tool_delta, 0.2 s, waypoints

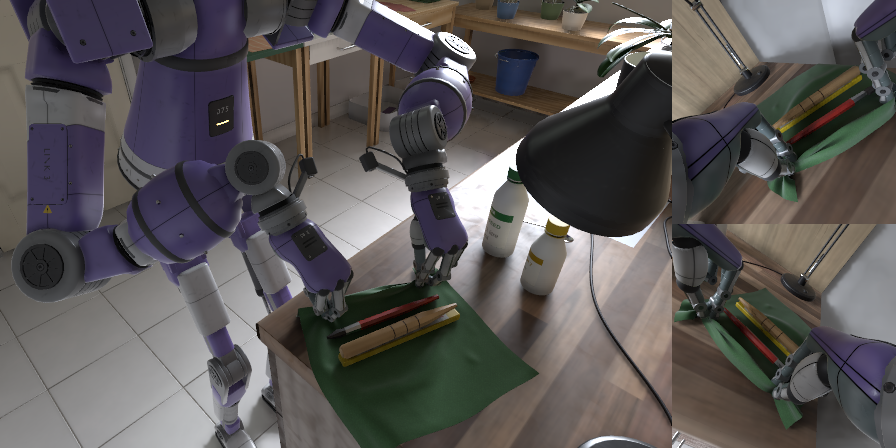R -9 475 450, 4 100 4, 69 0 -72, 0, tips 15 38 126, 23 49 125, 6 50 126, -10 44 55. L 138 482 517, -6 100 -4, -38 2 92, 0, tips 15 -38 125, 24 -50 126, 6 -49 125, -10 -43 56. Base. Camera 675, 0 59 81, 100 0 0

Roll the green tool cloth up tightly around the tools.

R500500500t502516495i498494498m500494497r500500500 L500500496t501484495i498507497m499506497r500500500 B500500500
